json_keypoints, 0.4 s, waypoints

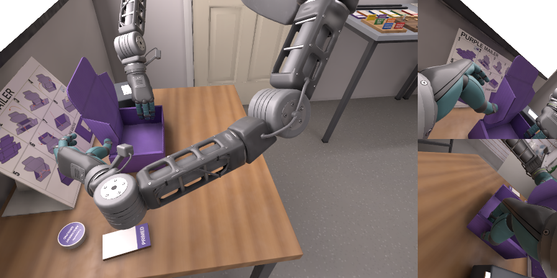R 455 57 769, -1 0 -100, 3 100 0, 3, tips 16 35 124, 21 54 125, 4 52 124, -12 49 122. L 615 254 877, -19 -92 -33, -95 26 -19, 60, tips 15 -10 124, 21 -84 126, 4 -84 126, -12 -85 121. Base. Camera 501 725 1275, -26 -67 -69, -94 34 2
{"right": {"points": [456.0, 56.5, 889.3, 455.0, 45.2, 769.3, 455.6, 68.3, 769.3], "thumb": [15.9, 34.8, 123.7], "index": [20.6, 53.9, 125.5], "middle": [4.3, 52.1, 124.3], "ring": [-12.1, 49.1, 122.0]}, "left": {"points": [637.6, 365.0, 916.4, 577.6, 264.3, 869.1, 653.2, 243.8, 884.0], "thumb": [15.1, -9.5, 124.3], "index": [21.2, -83.9, 125.5], "middle": [4.0, -84.5, 125.7], "ring": [-12.4, -85.3, 121.4]}, "base": [0.0, 0.0, 0.000]}

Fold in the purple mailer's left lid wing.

{"right": {"points": [454.7, 55.6, 883.5, 453.7, 45.4, 763.5, 454.2, 65.3, 763.4], "thumb": [16.9, 65.8, 108.9], "index": [19.4, 33.1, 115.5], "middle": [4.9, 45.9, 120.3], "ring": [-12.2, 45.5, 119.7]}, "left": {"points": [629.7, 326.3, 937.2, 569.4, 230.0, 881.5, 647.3, 212.0, 885.8], "thumb": [15.2, -9.2, 124.3], "index": [21.2, -83.9, 125.7], "middle": [4.0, -84.7, 125.5], "ring": [-12.4, -85.1, 121.3]}, "base": [-0.6, 0.1, 0.000]}
